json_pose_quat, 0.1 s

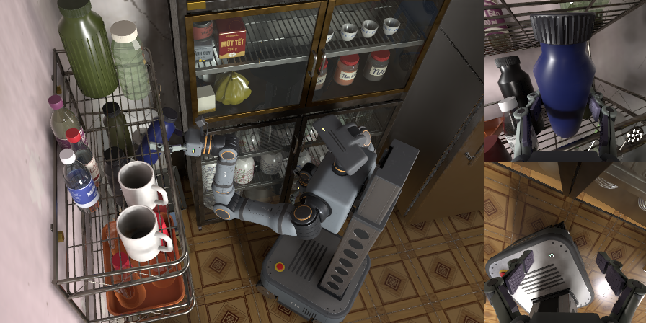R 214 -202 401, 0 0 -100, -42 -91 0, 106. L 564 365 1231, 86 50 15, 52 -84 -18, 69. Camera -85 992 2326, 28 -51 -81, -85 -52 4
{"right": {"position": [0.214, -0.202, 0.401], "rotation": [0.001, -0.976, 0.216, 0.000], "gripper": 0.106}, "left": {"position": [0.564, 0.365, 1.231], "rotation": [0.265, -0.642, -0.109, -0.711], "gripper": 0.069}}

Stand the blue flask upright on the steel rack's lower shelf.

{"left": {"position": [0.579, 0.386, 1.221], "rotation": [0.252, -0.694, -0.169, -0.653], "gripper": 0.059}}
